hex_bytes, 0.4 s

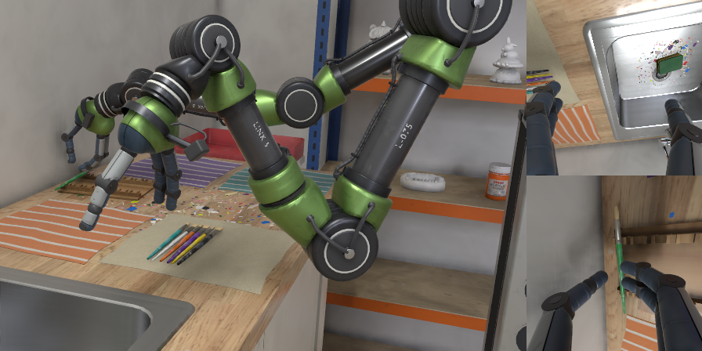R -406 362 1358, -39 91 13, 90 41 -17, 16, tips 0 -17 146, 12 16 147, -12 16 147. L -164 267 772, -24 97 7, -50 -6 -86, 126, tips 0 75 145, 12 -74 147, -12 -74 147. Base. Camera 1330, 1 27 96, 100 -5 0

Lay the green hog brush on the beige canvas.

8198639137A27DC807DEF800800800800800800800800800800800800800800800000800800800800800800800800800800800800
